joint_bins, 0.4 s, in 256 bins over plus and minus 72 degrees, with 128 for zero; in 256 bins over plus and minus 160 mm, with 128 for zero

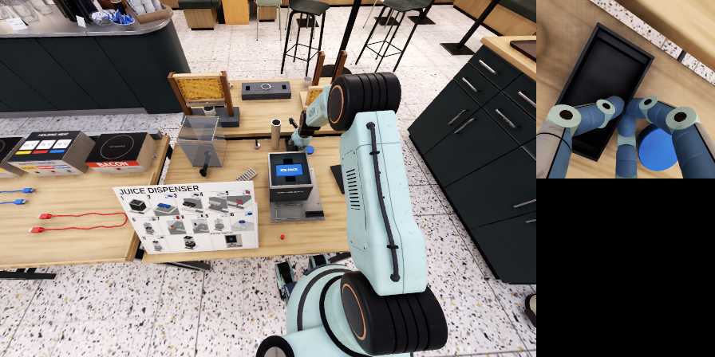R joints 6 49 85 6 17 84, 627 -71 26, 34 -2 -94, -10 -99 -1, 0, tips 0 -10 146, 6 4 145, -5 4 146. Torso joints 247. Base. Camera 40 197 739, 50 -10 -86, -19 -98 0

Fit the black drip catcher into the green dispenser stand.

128 127 129 128 129 128 33 128 132 124 123 124 122 133 125 122 128 128 128 128
